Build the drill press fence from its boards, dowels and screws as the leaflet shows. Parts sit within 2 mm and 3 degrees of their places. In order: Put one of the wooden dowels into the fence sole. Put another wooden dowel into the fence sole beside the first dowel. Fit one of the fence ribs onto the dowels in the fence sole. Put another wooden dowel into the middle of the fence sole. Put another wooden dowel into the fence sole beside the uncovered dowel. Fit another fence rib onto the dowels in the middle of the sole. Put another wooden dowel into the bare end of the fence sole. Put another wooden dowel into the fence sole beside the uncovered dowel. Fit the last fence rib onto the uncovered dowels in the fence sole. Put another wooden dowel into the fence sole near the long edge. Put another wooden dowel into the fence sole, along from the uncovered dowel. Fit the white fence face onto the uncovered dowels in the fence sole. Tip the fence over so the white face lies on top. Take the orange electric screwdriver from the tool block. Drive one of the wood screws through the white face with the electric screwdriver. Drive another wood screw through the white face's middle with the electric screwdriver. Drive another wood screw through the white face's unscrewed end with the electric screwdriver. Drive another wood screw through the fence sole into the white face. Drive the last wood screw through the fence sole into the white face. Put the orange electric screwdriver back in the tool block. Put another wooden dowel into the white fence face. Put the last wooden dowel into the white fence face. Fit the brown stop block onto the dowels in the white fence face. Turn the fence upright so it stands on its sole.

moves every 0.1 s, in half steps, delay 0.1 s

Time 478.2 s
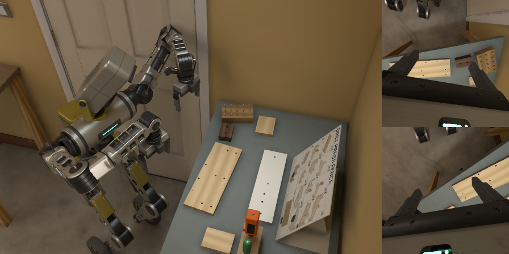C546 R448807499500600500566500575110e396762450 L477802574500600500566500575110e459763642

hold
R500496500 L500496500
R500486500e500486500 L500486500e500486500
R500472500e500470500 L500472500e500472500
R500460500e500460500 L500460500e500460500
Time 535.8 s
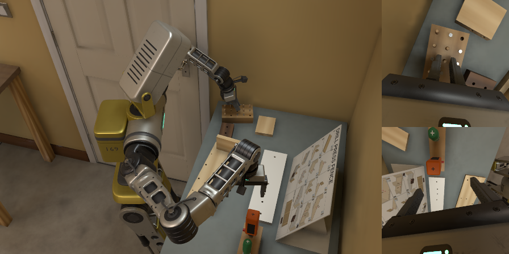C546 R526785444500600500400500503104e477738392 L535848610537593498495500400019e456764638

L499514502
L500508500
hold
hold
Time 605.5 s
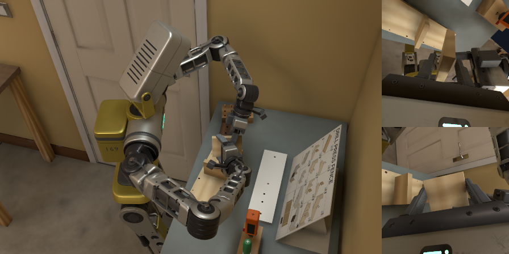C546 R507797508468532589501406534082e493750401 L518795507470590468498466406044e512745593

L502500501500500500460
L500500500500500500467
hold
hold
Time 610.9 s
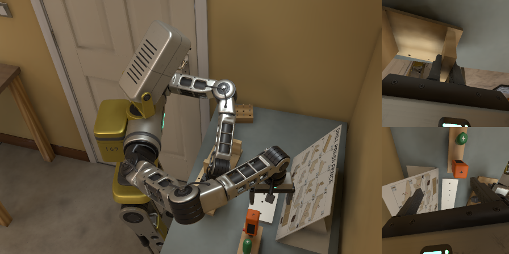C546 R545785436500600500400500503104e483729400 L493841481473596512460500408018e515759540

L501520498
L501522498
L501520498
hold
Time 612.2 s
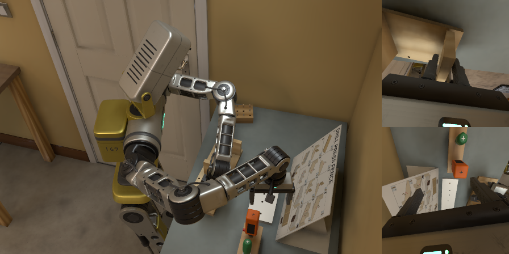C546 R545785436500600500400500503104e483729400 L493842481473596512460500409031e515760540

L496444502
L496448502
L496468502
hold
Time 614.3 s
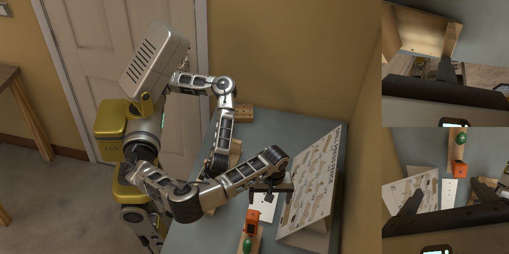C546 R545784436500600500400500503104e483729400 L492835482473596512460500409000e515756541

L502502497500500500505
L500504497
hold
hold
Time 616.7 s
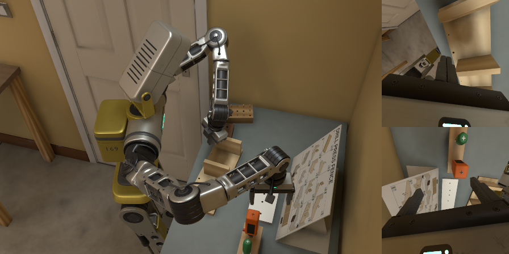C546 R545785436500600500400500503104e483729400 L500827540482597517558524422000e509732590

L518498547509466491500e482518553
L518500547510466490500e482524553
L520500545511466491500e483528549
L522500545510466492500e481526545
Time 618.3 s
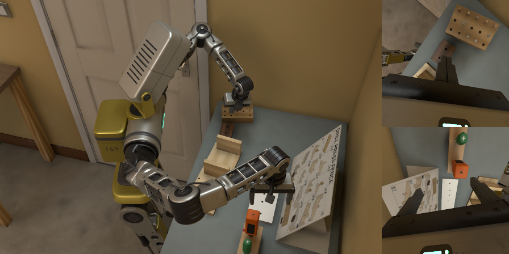C546 R545785436500600500400500503104e483729400 L527824585478593528596516522000e493746619

L550478572512466494500
L551474574510466492500
L554468577509466491500
L554462579509466491500
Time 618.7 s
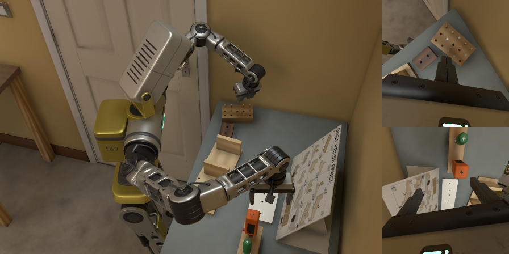C546 R545785436500600500400500503104e483729400 L536820599475592529589510544000e492746620

L552456580509466491500
L544454573507470490500
L527470546505482493500
L510488517502494497500
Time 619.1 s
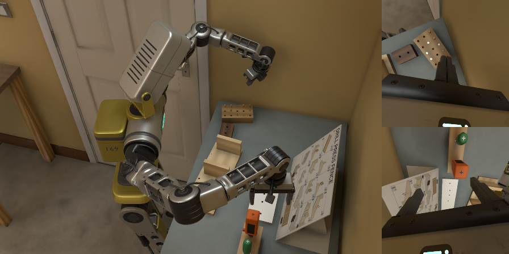C546 R546785436500600500400500503104e483729400 L547811616474593527576502565000e493745619

hold
hold
L481508496
L457518492
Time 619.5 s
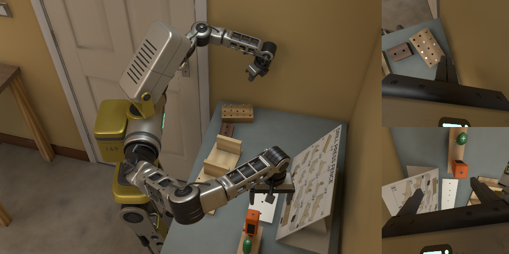C546 R545785436500600500400500503104e483729400 L548809618474593528574500567000e493745619

L432526489
L420536488500500500519e444508542
L434550490e458518532
L466560493e484530516
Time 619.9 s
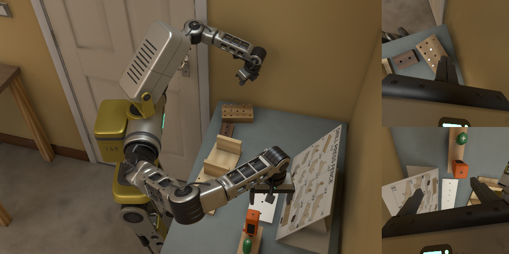C546 R545785436500600500400500503104e483729400 L535815616475593528574500567000e484746626

L522558500
L568550508500502500500
L586550509
L576556509
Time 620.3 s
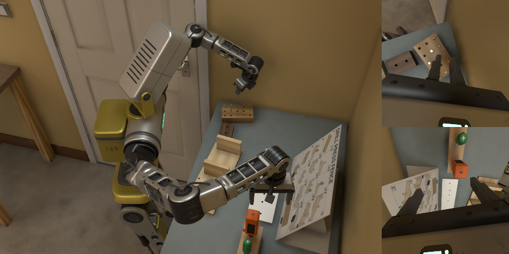C546 R545785436500600500400500503104e483729400 L538827616475593528574500567019e488751624

L547556506
L520548502
L504530501
hold
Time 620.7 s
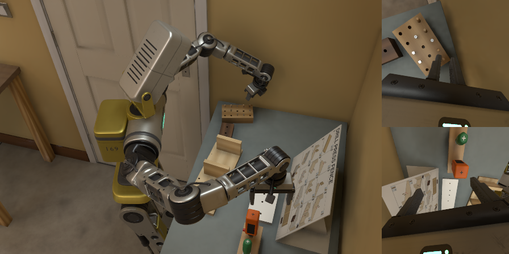C546 R546785436500600500400500503104e483729400 L548838617475593528574500567019e498758616

hold
hold
L499522502
L500544503
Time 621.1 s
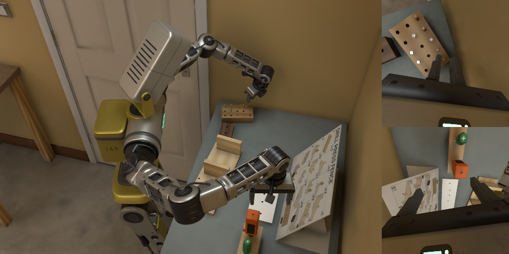C546 R545785436500600500400500503104e483729400 L548840617475593528575500567019e498758616

L500546503
L500534500
L500522500
L500514500
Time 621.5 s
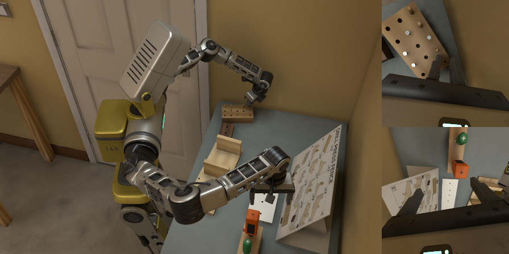C546 R546785436500600500400500503104e483729400 L548848618475593528575500567019e500763614

L500506500
L500502500
hold
L500500500500500500481
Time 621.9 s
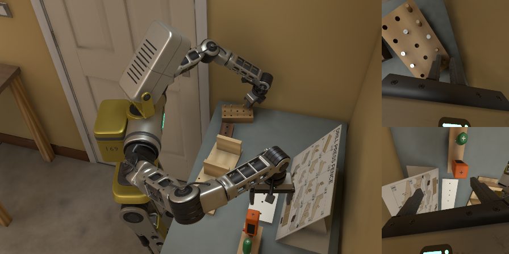C546 R545785436500600500400500503104e483729400 L548850618475593528575500567019e500764614

hold
hold
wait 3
L500488500
L500474500
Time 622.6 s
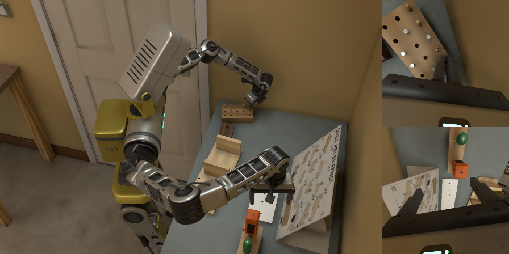C546 R545785436500600500400500503104e483729400 L548850618475593528575500567006e500764614

L500458500
L500448500
L500442500
L497440498
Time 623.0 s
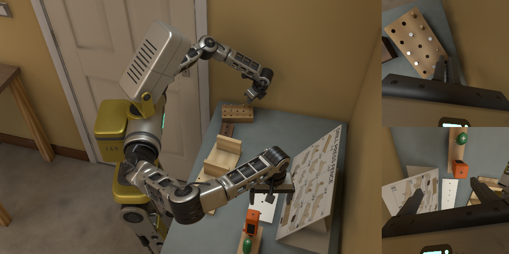C546 R545785436500600500400500503104e483729400 L548842618475593528575500567006e498760616

L487436481499504502500
L477434467496510502500e479462517
L476454464491520506500
L480480469486528510500
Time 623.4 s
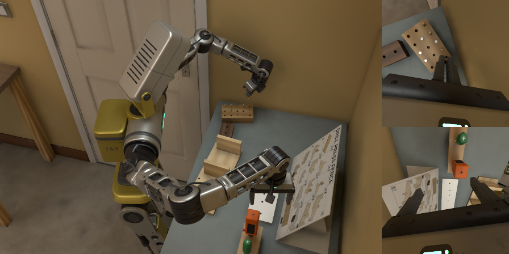C546 R546785436500600500400500503104e483729400 L546828614476593528577501564006e494753619

L481498472484534509500
L482500470483536507500
L482500470485536507500
L485500470485534507500
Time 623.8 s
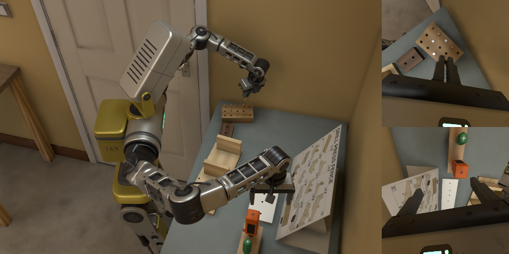C546 R546785436500600500400500503104e483729400 L542825607477594523589511543006e491751622

L487500469485534507500
L490500469485534507500
L491502467484536506500
L494502467484536506500
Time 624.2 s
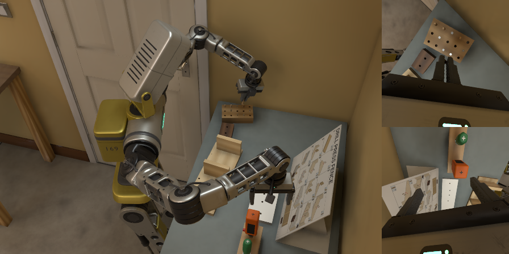C546 R545785436500600500400500503104e483729400 L539825601478596519597519517006e490751623

L494502467485534504500
L497500466486534502500
L497500466486536502500e506496495
L500500466485536504500
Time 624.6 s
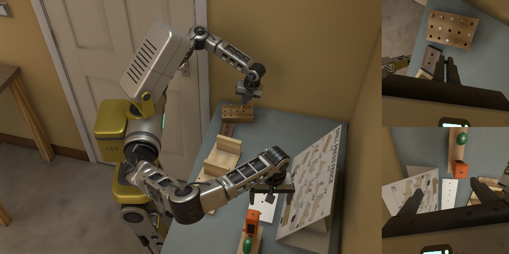C546 R546785436500600500400500503104e483729400 L538826593479597514597523489006e491752622

L502500465485536504500
L504500466486536502500
L504502466487536501500
L504500466487536501500
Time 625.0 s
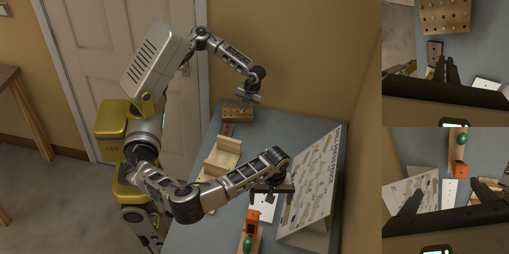C546 R546785436500600500400500503104e483729400 L538826586480597509589522461006e492752621

L507500466487536501500
L507500466486536500500
L507500466486536500500
L506500467487536501500
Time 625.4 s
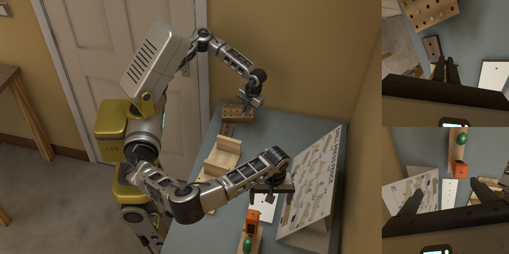C546 R546785436500600500400500503104e483729400 L539826579481598505575517437006e495753619

L506500467488536499500
L504500466487536498500
L501502467487536498500
L498500467487532498500e509498491
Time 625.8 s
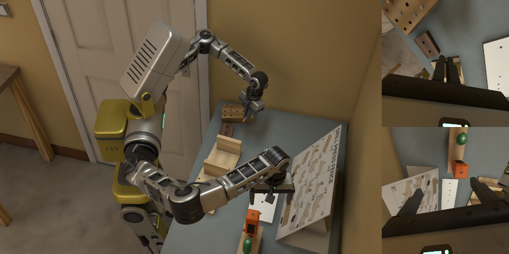C546 R546785436500600500400500503104e483729400 L540826572483598501555510417006e497754617

L499500480491520499500
L500500493498508499500
hold
hold
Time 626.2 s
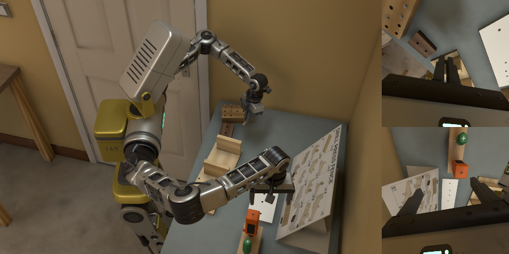C546 R545785436500600500400500503104e483729400 L540826567484599498541505409006e498753616

L494500488496514499500
L488500475490530498500
L485500470488538496500
L482500473488536496500
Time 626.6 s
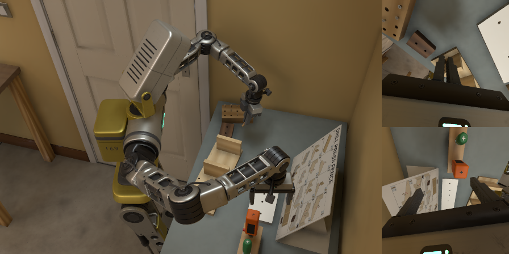C546 R545785436500600500400500503104e483729400 L539826564484599496528500404006e498754616

L478500475488536496500
L476500478486536495500
L474500482486536495500
L470500487489536495500
